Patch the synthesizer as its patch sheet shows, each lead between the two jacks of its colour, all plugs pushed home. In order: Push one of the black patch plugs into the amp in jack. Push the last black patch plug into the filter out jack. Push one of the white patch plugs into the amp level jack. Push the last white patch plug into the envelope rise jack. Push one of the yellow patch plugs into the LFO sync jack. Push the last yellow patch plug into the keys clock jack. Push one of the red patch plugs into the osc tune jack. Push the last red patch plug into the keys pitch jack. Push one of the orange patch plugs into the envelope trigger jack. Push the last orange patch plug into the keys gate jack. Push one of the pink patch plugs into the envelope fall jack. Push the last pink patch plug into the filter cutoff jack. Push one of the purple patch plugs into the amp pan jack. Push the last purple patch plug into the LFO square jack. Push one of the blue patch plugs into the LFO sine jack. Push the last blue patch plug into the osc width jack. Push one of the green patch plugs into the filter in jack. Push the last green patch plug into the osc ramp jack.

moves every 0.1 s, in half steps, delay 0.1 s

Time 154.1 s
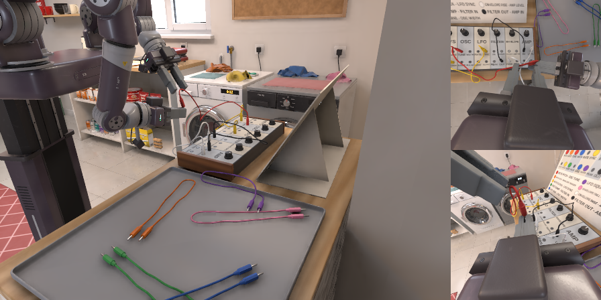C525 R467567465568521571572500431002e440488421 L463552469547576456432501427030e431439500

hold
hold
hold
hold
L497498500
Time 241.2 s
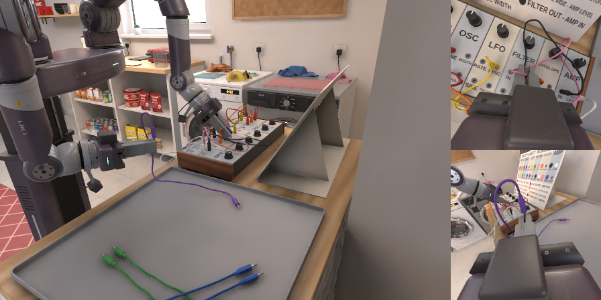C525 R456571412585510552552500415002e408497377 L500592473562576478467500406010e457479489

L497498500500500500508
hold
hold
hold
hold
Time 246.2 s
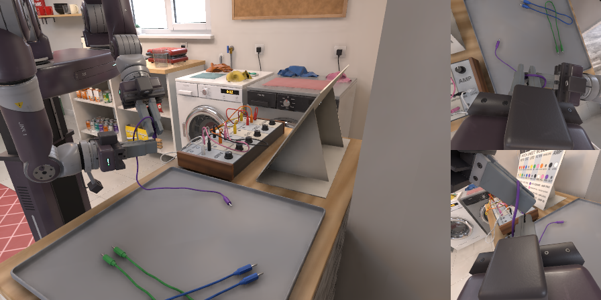C525 R456571412585510552552500415002e408497377 L457563409533577445415500448010e424456468

hold
R498498501500500500513
hold
hold
hold
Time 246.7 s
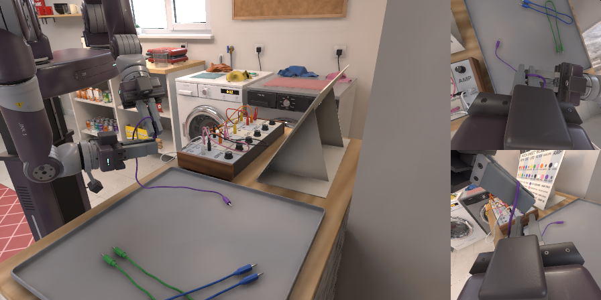C525 R456571412585510552552500415015e408497377 L457563409533577445415500448009e424456468

R494496499498504501500 L501496504
R477492485494518502500 L515494514
R462486471485532503500 L529494526
R474482464464532508500 L536494543499494498500
R504480465443522514500 L538494556499488498500
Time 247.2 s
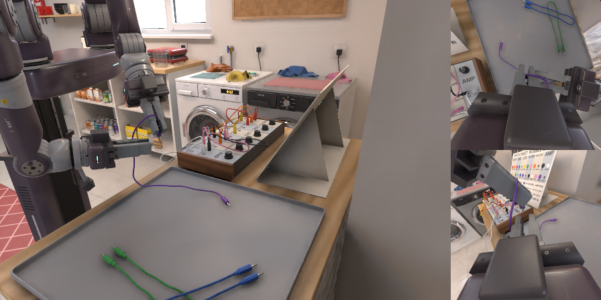C525 R452570408590514541542496409015e402495376 L460563412533577445415500448009e426455469

R529484472431508520500 L537496565500484500500
R541488478429498521540 L535498569500482500500
R546490482429494521540 L532500568500480500500
R546488482429492521540 L528498566499480498500
R546488482429492521514 L525500569500478500500
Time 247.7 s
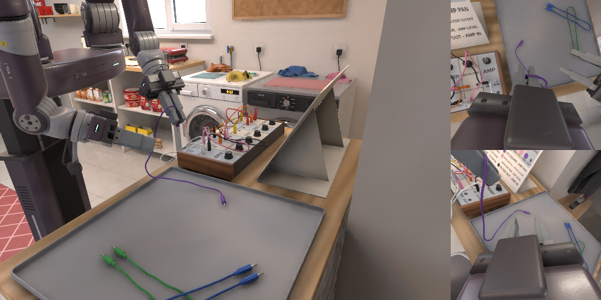C525 R459567401588544517540452422051e408473388 L470562427540576450422499437009e431453476

R549488482429492524500 L526498570500476500500
R558486478429494528500 L526500570502476499500
R567484474436498534500 L527504569500478497500
R579482470454500545500 L525514569499478498500
R588480469471498555500 L519524565500478500500
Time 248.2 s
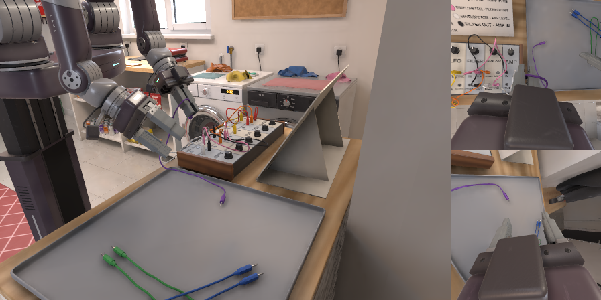C525 R473564395574566488559427464065e416459409 L477562445550576458436499423009e435451482

R587478474487486564500 L513540552502478499500
R576480480496476567500 L505554541502480499500
R572480473492468565500 L496560525499484498500
R568482468485466558500 L489562515500486500500
R556484475484472546500 L489550508
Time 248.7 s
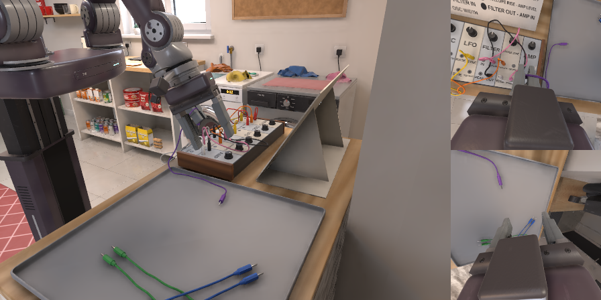C525 R495559388533593485593465487065e429456413 L480574457556576468451499413009e441461481

R540488484485482530500 L489534505500496500500
R520492493490492514500 L493514505
R504494499
R497496502500500500500 L497498502
hold
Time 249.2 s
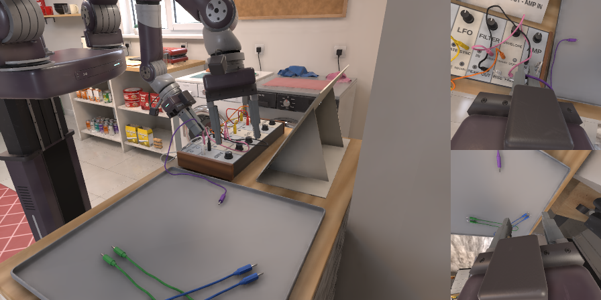C525 R505557384512597480599488504065e441464412 L478582458558576470454500411009e442468478

R498500501
hold
R498498501
R497496502
R497494502
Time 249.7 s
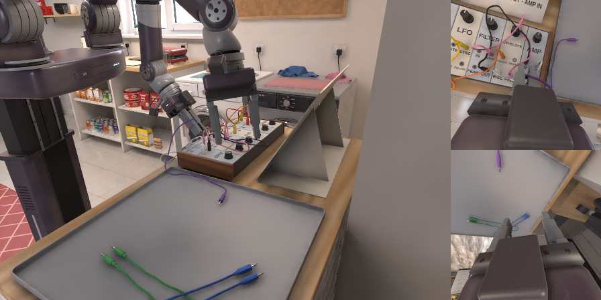C525 R505557384512597480599488504065e441464412 L478582458558576470454500411009e442468478

hold
hold
hold
R489522513501504502461 L498514504
R481548526502510503500 L496526505
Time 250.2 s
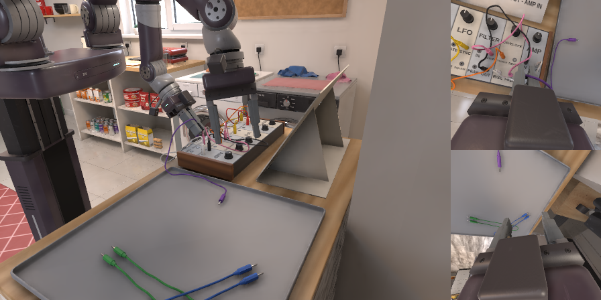C525 R505557384512597480599488503062e441464412 L478582458558576470454500411009e442468478

R474570533506518505500 L496528505
R472576537507522507500 L497522502
R469580539510524507500 L498518501
R468582541510526507500 L498516501
R469582539507526507500 L498510501
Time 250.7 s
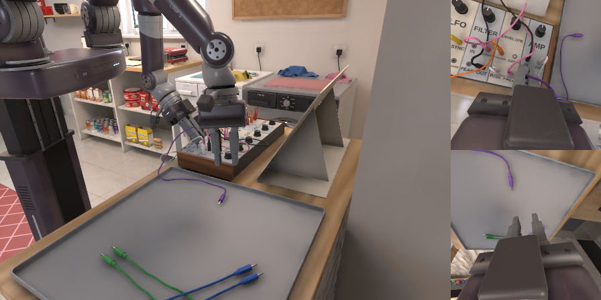C525 R498576393503599485599494485026e444473414 L478589458558576470454500411009e443475476

R471578538507522507500
R478562531505516504500
R485540520504508502500
R491518511503504500500
R493504505 L497498502
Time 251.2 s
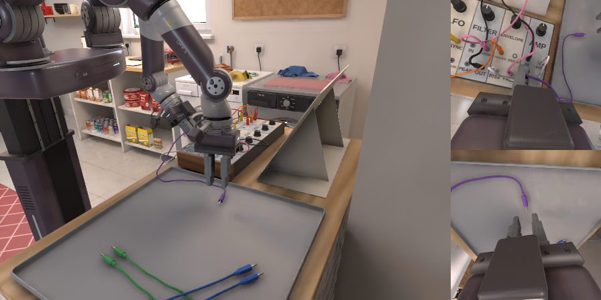C525 R493593400496599490596500470026e448484416 L478590458558576470454500411009e444476476

hold
hold
R498516494500498500489 L497508502
R499534488500496500500 L498516501
R498542487500494500500 L497522502
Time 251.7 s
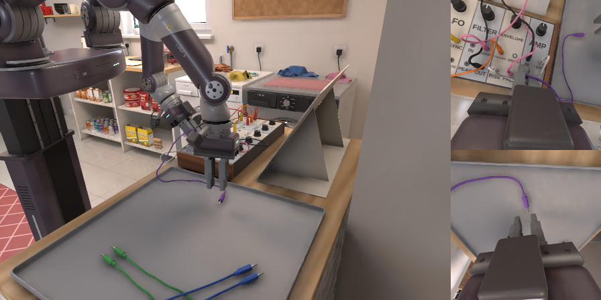C525 R492595400496599490596501471015e448486415 L478590458558575470454500411009e444477476

R501538487499494498500 L497524502
R500532490
R499526496 L497512502
R499516498 L497504502
R498508501 L497496502
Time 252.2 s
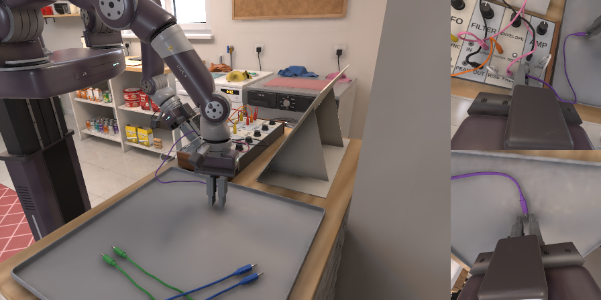C525 R492604397497599490596500473015e449494413 L478592458559575470454500411009e444479475

L497494502
hold
R497496502
R497498502500500500485
hold
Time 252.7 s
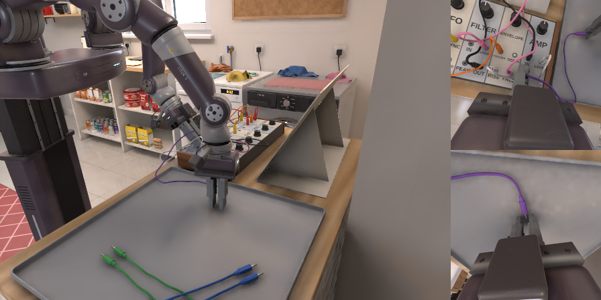C525 R492605397497599490596500473015e449495413 L478591458558576470454500411009e444478476

hold
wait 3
L497502502
L497510502
L497512502
L497510502
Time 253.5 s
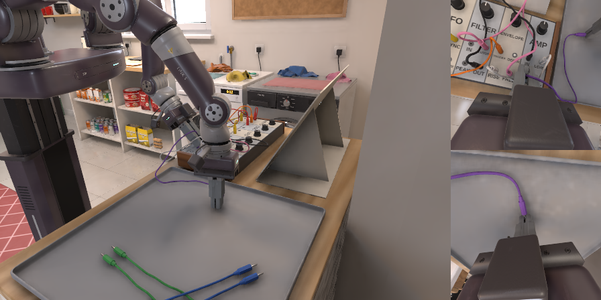C525 R492605397497599490596500473002e449495413 L478592458558575470454500411009e444479475

L497506502
R498492501 L497500502501500502510
R494462509500498500500 L497500502501500502509
R488428518500498497500 L498498501
R481402531506506484500
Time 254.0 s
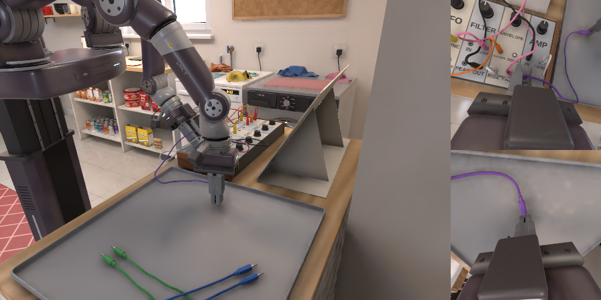C525 R492601398498599490597499474002e449493413 L478592458558576470454500411018e444478475

R473394541510516466500 L495494503
R466404552510518449500 L486484508
R462422557504514440500 L477472512
R456440566506500437500 L469460515499502498500
R452452577512488437500 L464454518
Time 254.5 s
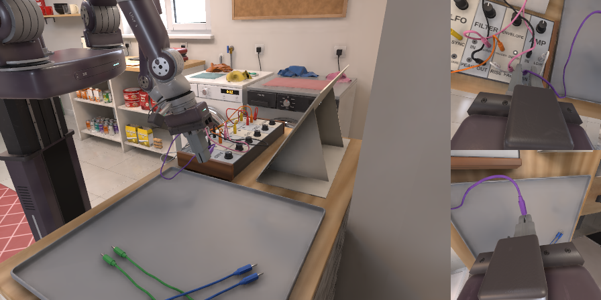C525 R485578409536593493586464464002e434464419 L475588460558576470454500411018e443475476

R451464589532484445500 L464450516500506500500
R452470581549486455500e483500490 L466450514501508502500e487450509
R456478576564490466500 L467448509500512500500
R459482566572494473500 L466448504500514500500
R460486561575498481500 L465448503501514502500
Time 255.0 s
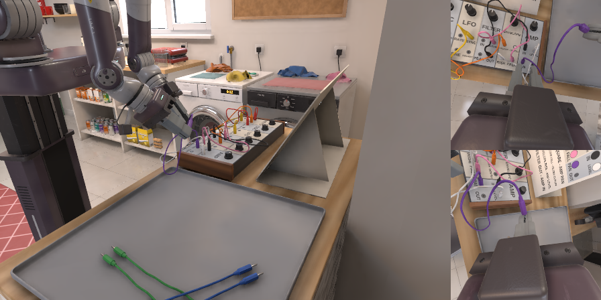C525 R473570428569568525570446453002e424461417 L466575463556576466448500415018e438463478

R462484557573498485500 L468444501500514500512
R464486556573496489500 L469442498500514500500
R462488554575496491500 L470442492500516500500
R462492554574492494500 L472442485500516500500
R462494554568488495500 L473446483501514502500
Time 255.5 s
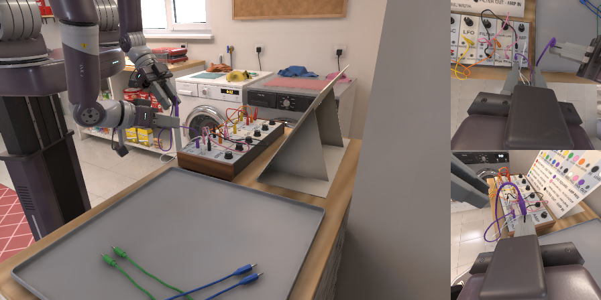C525 R465567441574532559567478429002e426478404 L458560462550576459437500422030e431448484

R465498547550488498500 L479452471501512502500
R469500539530490501500 L485460462500510500500
R481500526513494501500e519528496 L493476463e481484504
L497490472498504501500
L500496483
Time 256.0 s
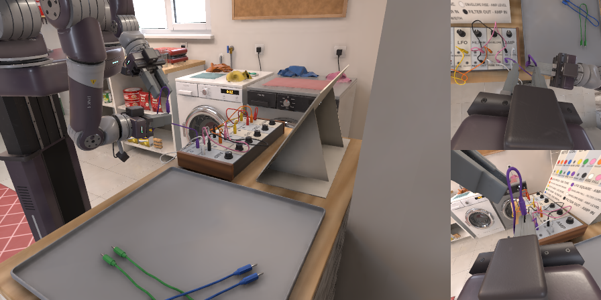C525 R458567450569511572572500431002e429494401 L454551454547576456431500427030e422438487

hold
hold
hold
R497498502
L508514494500500500495
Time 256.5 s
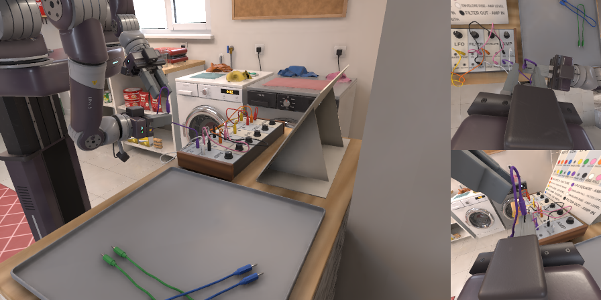C525 R458567450569511572572500431002e430494401 L455551452546577455431499428030e421438487

L523538481
L530546476
L521532485
L508516494
L500504500
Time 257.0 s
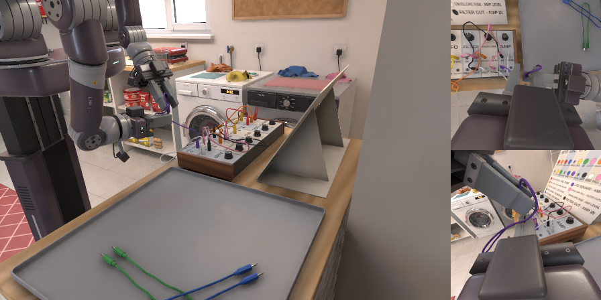C525 R458567450569511572572500431002e430494401 L460559448546577455431499428025e427445482

L497500502499500498475
hold
hold
hold
hold
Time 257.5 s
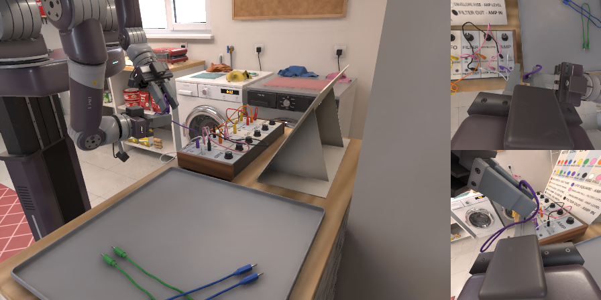C525 R458567450569511572572500431002e430494401 L460559448546576455431499428025e427446481

hold
hold
hold
R498498501500500500513
hold
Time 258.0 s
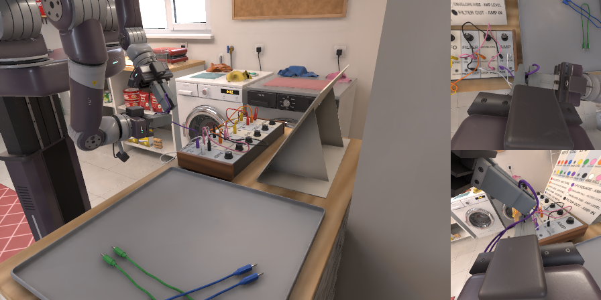C525 R458567450569511572572500431002e430494401 L460559448546576455431499428010e427446481

hold
hold
R493496487498510501500 L503496508
R488490459498528504500 L514494520
R497486431497542517500 L525494531500498500500
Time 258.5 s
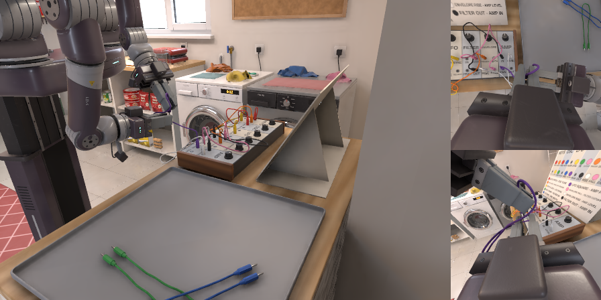C525 R458567448572512568569500427015e429494400 L461559449546576455431499428010e428446482

R519490410496550535500 L532496538
R533496402497552547500 L537496542502496499500
R537500404501550553500 L541498544
R536502410508552553500 L540498542500496500500
R534502417515556548500 L539498544500494500500
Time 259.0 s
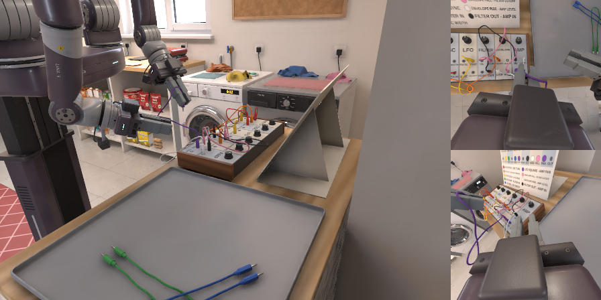C525 R462565427585537537534515407015e425477396 L469559457547577456432500427010e434446489

R531502423517560542500 L539498544
R532500428522562534500 L537500542500494497500
R533500432525566529540 L537500542499494498500
R533500437529566523540 L539500544500494500500
R533498440530566518540 L539498544500494500500
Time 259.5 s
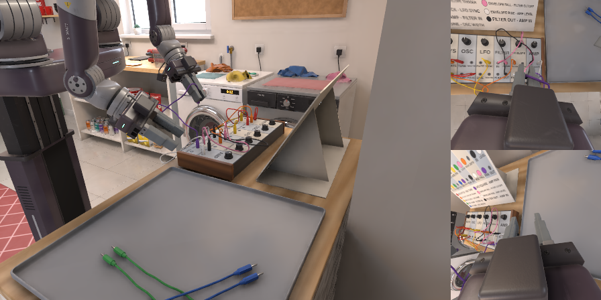C525 R472566405577564500469537412051e428461403 L480559469549576458435499424010e441446498

R532498442531566512525 L537500542502492499500
R530500446533568508500 L537500542
R530500449536568506500 L539498541500494497500
R530498449537566503500 L537500542499494498500
R530498449537564503500 L537504542500494500500
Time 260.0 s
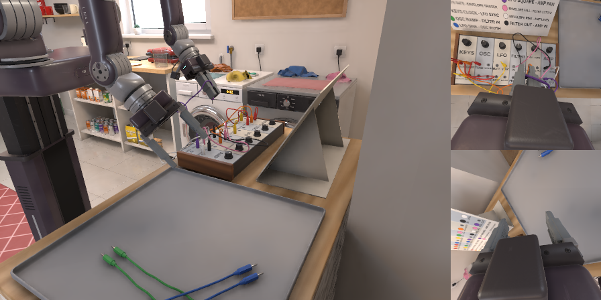C525 R480567391564574480426553458080e431456407 L491559479552576460439500420010e447447506

R528500450538562502500 L535512542500494500500
R530498449541562505500 L531520539502494499500
R530498446540562508500 L526530536502494499500
R532498442540560511500 L518538529500494500500
R534500441538560512500 L509544523499494498500
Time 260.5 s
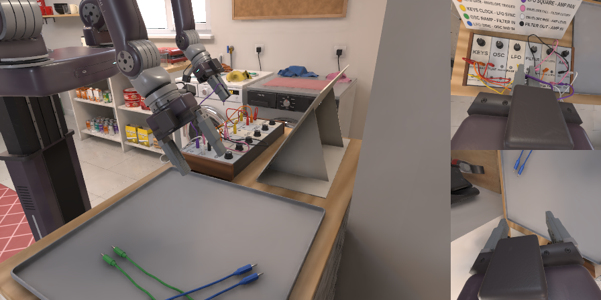C525 R489567377547585477418552524080e433455404 L500565489553576463443500418010e453452513

R535498438536562509500 L500550517499494498500
R535498438536564506500 L495552511
R534500431534564503500 L490552507500496500500
R533500440530556501500 L489546505
R523498454522542499500 L491534504
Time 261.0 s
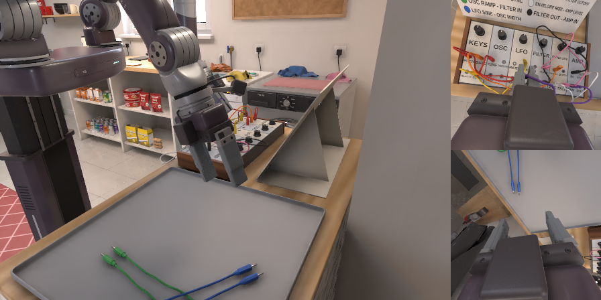C525 R499568361530594486445529578080e438463395 L500578492555576465447499415010e459464514

R513496473512524499500 L495518503
R505496489 L495506503
R500498500500502500500
hold
hold
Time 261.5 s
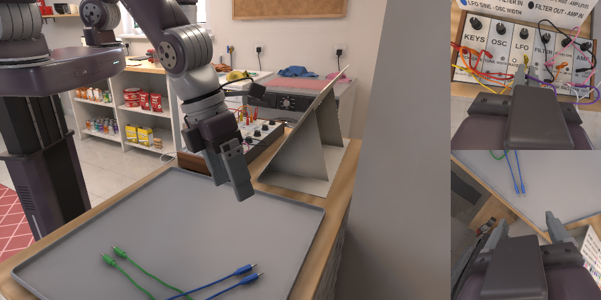C525 R502568356528595489458522588080e439469391 L499582492555576465447499415010e461469514

hold
hold
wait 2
R479512481503500498460 L497514500
R458528459508500497460 L494528499
R440540440514502495460 L496530498
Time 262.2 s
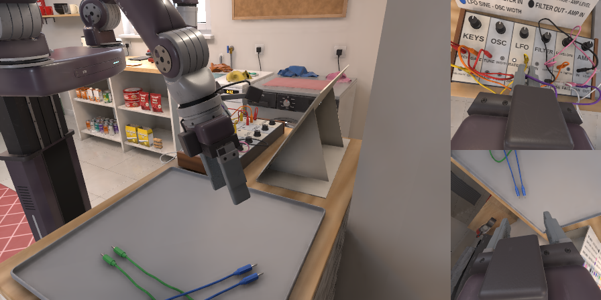C525 R501569355529595490458522588072e439469390 L499583492555576465447499415010e461470513

R431546431518504494481 L497522500
R424550429520504493500 L497518500
R425550430520504493500 L497516502
R428548431519504492500 L497510502
R429552432517504493500 L497506502500500500500
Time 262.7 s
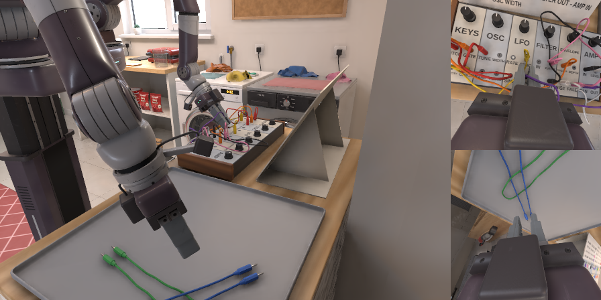C525 R482582335534594506461508592022e429481373 L499589492555575465447500415010e463476513

R439562438515504494500
R454572449512504496500
R479566474
R498552494
R505536504
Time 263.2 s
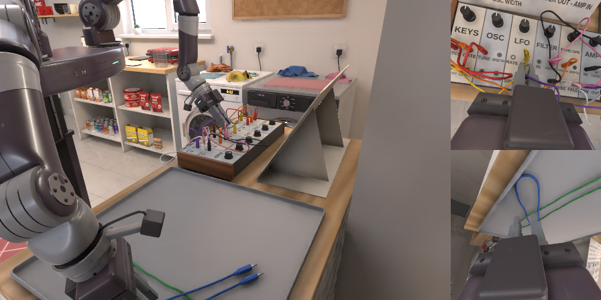C525 R471599323537591515463499593022e418506363 L499589492556575465447500415010e463477513

R501526504
R501516502
R500510500
hold
R498500504
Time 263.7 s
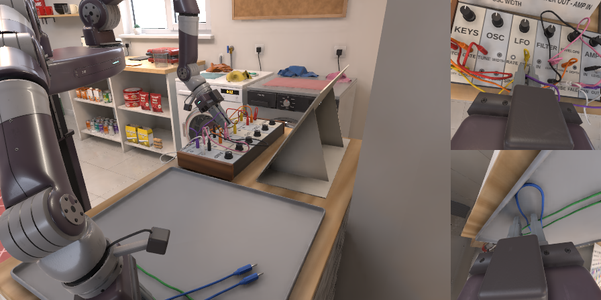C525 R472604323538591515463500593023e418515364 L499590492556575465447500415010e463477513

hold
R498500504500500500478
hold
hold
hold
R500500503
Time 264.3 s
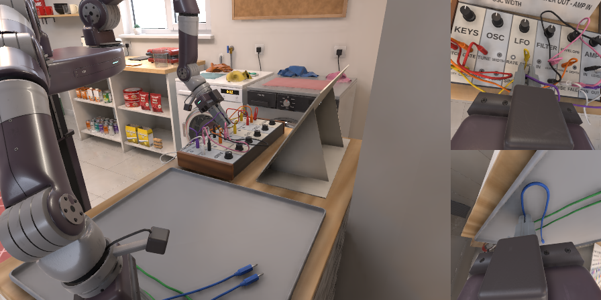C525 R472604323538591515463500593002e418516364 L499590492556575465447500415010e463477513

hold
hold
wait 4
R494484499496498501500 L498512501
R487468495488492501500 L498520501
R483458493471476501500 L498522501
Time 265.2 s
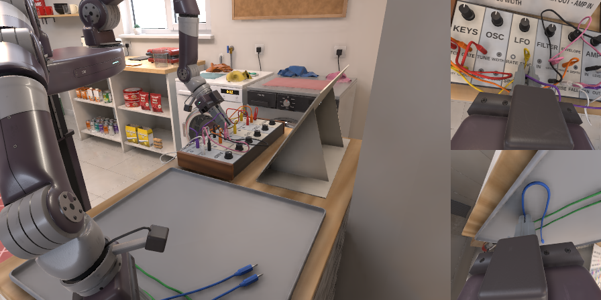C525 R471604323537592514463501593002e418514364 L499590492556575465447500415010e463477513

R484460494456458504500 L497524502
R485464496447450508500
R487468495445448510500e500448537 L497514502
R488472494447448511500 L498504501
R488472494447450511500 L498496501
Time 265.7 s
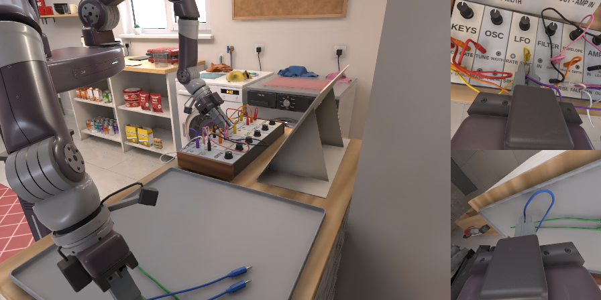C525 R467594320534593488431533564001e419493367 L499592492556575465447500415010e464480513

R488470494448450513500 L498494501
R485472496448450513500 Le508494497
R485474496446450514500
R485476496444450515500
R486478498446452517500
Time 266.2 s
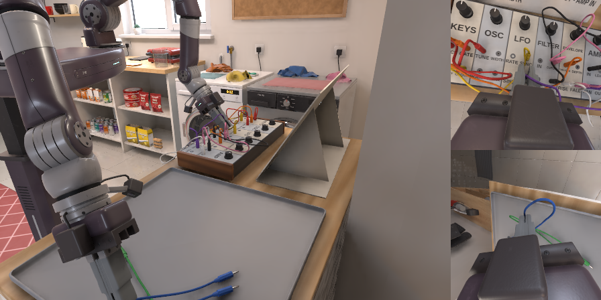C525 R464588318536584459410542508001e415489379 L499592492555576465447500415010e464478512

R486480498447456516500
R489484498459468512500e466544549
R493488500472480505500e484516522
R498492501480486502500
R497494502482486503500
